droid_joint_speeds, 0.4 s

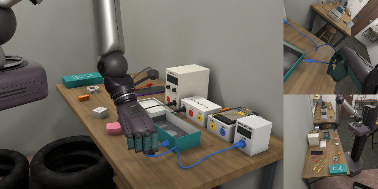R joints 21 50 -20 129 58 -23 18, 274 -300 37, 8 -3 -100, -29 -96 0, 0, tips 18 38 106, 19 51 108, 7 45 63, -10 43 56, -22 41 51. Torso joints 791. Base. Camera -146 -692 408, 67 65 -35, 70 -72 0

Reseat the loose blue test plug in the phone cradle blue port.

[0.14, 0.25, 0.16, -0.03, -0.20, -0.22, 0.27, 1.00, 0.000, 0.000, 0.000, 0.000, 0.000, 0.000, 0.000, 0.000, 0.000, 0.000, 0.000, 0.000, 0.000, 0.000, 0.000, 0.000, 0.000, 0.000, 0.000]
